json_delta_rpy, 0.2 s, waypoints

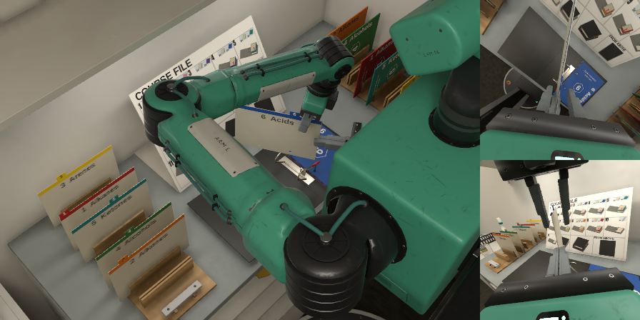R 380 -177 1032, 87 49 -10, 49 -87 0, 0. L 417 -159 1090, 15 9 -98, 48 -88 -1, 30. Base. Camera -86 574 2086, 42 -43 -79, -72 -70 0

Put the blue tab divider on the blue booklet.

{"right": {"position": {"x": -0.5, "y": -0.5, "z": 0.2}}, "left": {"position": {"x": -0.2, "y": 0.3, "z": 14.1}, "grip": 0.64}}
